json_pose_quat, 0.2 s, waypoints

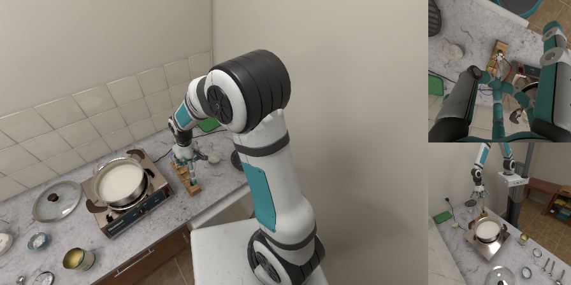R 487 205 277, 1 1 -100, 15 99 1, 0, tips 0 -8 130, 102 -33 138, 6 2 131, -6 2 131, -103 -33 137. Base. Camera 12 173 1001, 61 -11 -78, -18 -98 0
{"arm": {"position": [0.487, 0.205, 0.277], "rotation": [0.005, 0.078, 0.997, 0.006], "gripper": 0.000, "thumb": [0.000, -0.008, 0.130], "index": [0.102, -0.033, 0.138], "middle": [0.006, 0.002, 0.131], "ring": [-0.006, 0.002, 0.131], "little": [-0.103, -0.033, 0.137]}, "base": [0.000, 0.000, 0.000]}

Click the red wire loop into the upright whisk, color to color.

{"arm": {"position": [0.491, 0.203, 0.280], "rotation": [-0.015, 0.095, 0.995, 0.007], "thumb": [0.000, -0.010, 0.132], "index": [0.104, -0.034, 0.136], "middle": [0.005, 0.005, 0.133], "ring": [-0.006, 0.006, 0.133], "little": [-0.104, -0.034, 0.136]}}
